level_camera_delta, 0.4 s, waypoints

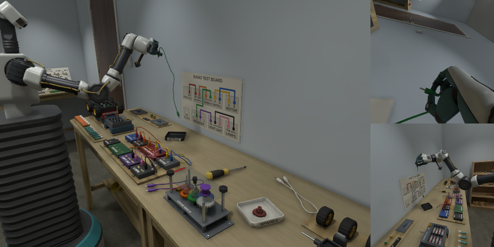R -144 51 1476, 66 35 66, -57 -33 75, 0, tips 18 36 106, 19 56 108, 7 45 62, -10 43 56, -22 41 51. Base. Camera 533, -1 31 95, 100 3 0

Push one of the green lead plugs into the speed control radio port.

R500500499500500500500t502524483i505478483m500500500r500500500l501500500 B483589499
